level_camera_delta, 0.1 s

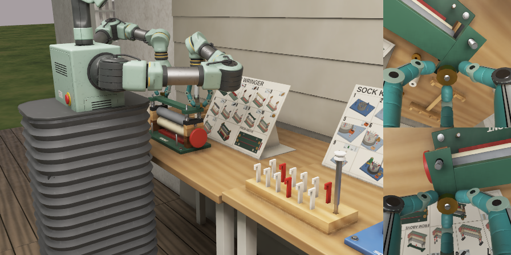R 17 382 1624, 0 100 0, 15 0 99, 29, tips 0 -23 144, 19 11 145, -19 11 145. L -142 379 1880, 0 100 0, -99 0 -10, 38, tips 0 27 146, 23 -14 146, -23 -14 146. Base. Camera 566, -1 28 96, 100 3 0

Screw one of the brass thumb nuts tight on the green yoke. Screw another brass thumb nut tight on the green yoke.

R500499500500492500501t500501499i500501499m501499500 L500500500500493500502t500501501i501499500m499500501 B500500500
